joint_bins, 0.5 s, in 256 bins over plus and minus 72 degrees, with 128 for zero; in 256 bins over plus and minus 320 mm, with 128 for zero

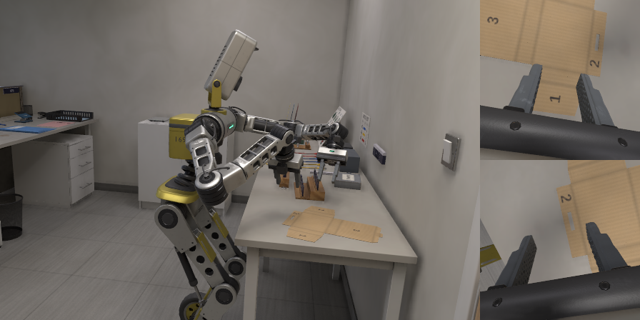R joints 38 60 -20 126 -85 93 -23, 367 -200 945, 13 49 -86, 97 -25 0, 60. L joints 81 12 -72 66 -75 77 -54, 504 -70 935, -15 -60 -79, -97 25 0, 42. Torso joints 340. Base. Camera 434 -1577 1337, -17 96 -23, 98 19 5

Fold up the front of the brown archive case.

126 124 123 130 121 125 129 62 122 124 126 126 125 121 127 88 128 128 128 128
